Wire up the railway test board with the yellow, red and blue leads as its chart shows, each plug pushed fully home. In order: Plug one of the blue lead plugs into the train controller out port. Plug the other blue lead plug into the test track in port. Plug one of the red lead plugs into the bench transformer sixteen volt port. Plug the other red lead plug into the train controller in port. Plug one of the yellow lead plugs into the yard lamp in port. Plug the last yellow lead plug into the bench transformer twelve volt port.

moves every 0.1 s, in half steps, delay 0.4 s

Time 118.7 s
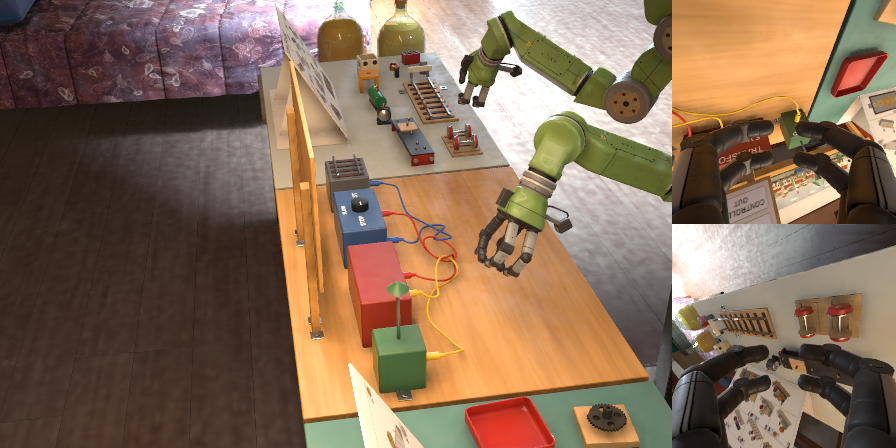C531 R566711742476579557488555418028t518478631i518522630m482522630r482478631e644687670 L553712548452579462517466407020t518518630i518482630m482482631r482518631e657685573

hold
hold
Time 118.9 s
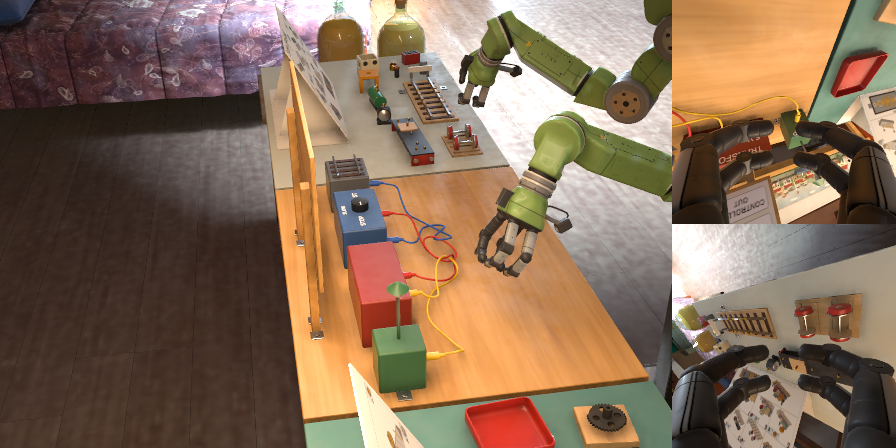C531 R566711742476579557488555418028t518478631i518522630m482522630r482478631e644687670 L553712548452579462517466407020t518518630i518482630m482482631r482518631e657685573

done
